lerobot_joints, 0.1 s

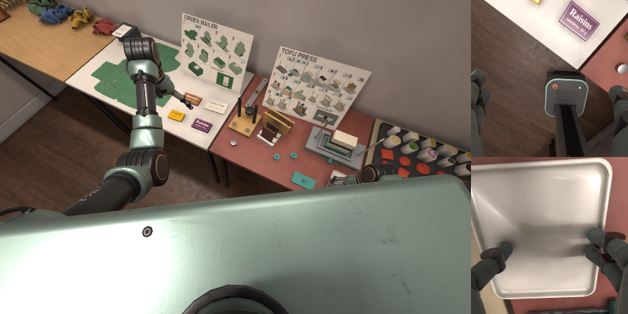R joints -31 48 86 50 -57 -57, 241 -516 22, 0 0 -100, 58 81 0, 80, tips 0 -49 145, 12 48 147, -12 48 147. L joints 37 -6 76 -5 -113 92, 589 193 266, 0 0 -100, 0 -100 0, 126, tips 0 75 145, 12 -74 147, -12 -74 147. Torso joints 945. Base. Camera 111 -8 832, 39 -4 -92, -11 -99 0
{"right_j1.pos": -30.6, "right_j2.pos": 48.2, "right_j3.pos": 86.3, "right_j4.pos": 49.8, "right_j5.pos": -57.1, "right_j6.pos": -57.4, "right_grip.pos": 63, "right_thumb_x.pos": 0.0, "right_thumb_y.pos": -49.2, "right_thumb_z.pos": 145.5, "right_index_x.pos": 11.5, "right_index_y.pos": 47.6, "right_index_z.pos": 146.6, "right_middle_x.pos": -11.5, "right_middle_y.pos": 47.6, "right_middle_z.pos": 146.7, "left_j1.pos": 36.8, "left_j2.pos": -5.8, "left_j3.pos": 75.8, "left_j4.pos": -5.0, "left_j5.pos": -112.7, "left_j6.pos": 91.6, "left_grip.pos": 100, "left_thumb_x.pos": 0.0, "left_thumb_y.pos": 75.1, "left_thumb_z.pos": 145.4, "left_index_x.pos": 11.5, "left_index_y.pos": -74.1, "left_index_z.pos": 146.5, "left_middle_x.pos": -11.5, "left_middle_y.pos": -74.1, "left_middle_z.pos": 146.5, "t1.pos": 945.0, "forward.pos": 0.0, "left.pos": 0.0, "turn_left.pos": 0.0}

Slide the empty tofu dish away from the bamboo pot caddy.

{"right_j1.pos": -28.6, "right_j2.pos": 45.8, "right_j3.pos": 87.6, "right_j4.pos": 46.6, "right_j5.pos": -59.8, "right_j6.pos": -56.2, "right_grip.pos": 64, "right_thumb_x.pos": 0.0, "right_thumb_y.pos": -49.4, "right_thumb_z.pos": 145.4, "right_index_x.pos": 11.5, "right_index_y.pos": 48.0, "right_index_z.pos": 146.6, "right_middle_x.pos": -11.5, "right_middle_y.pos": 48.3, "right_middle_z.pos": 146.7, "left_j1.pos": 36.8, "left_j2.pos": -5.8, "left_j3.pos": 75.8, "left_j4.pos": -5.0, "left_j5.pos": -112.7, "left_j6.pos": 91.6, "left_grip.pos": 100, "left_thumb_x.pos": 0.0, "left_thumb_y.pos": 75.2, "left_thumb_z.pos": 145.4, "left_index_x.pos": 11.5, "left_index_y.pos": -74.1, "left_index_z.pos": 146.5, "left_middle_x.pos": -11.5, "left_middle_y.pos": -74.1, "left_middle_z.pos": 146.5, "t1.pos": 945.0, "forward.pos": 0.0, "left.pos": -0.1, "turn_left.pos": 0.0}
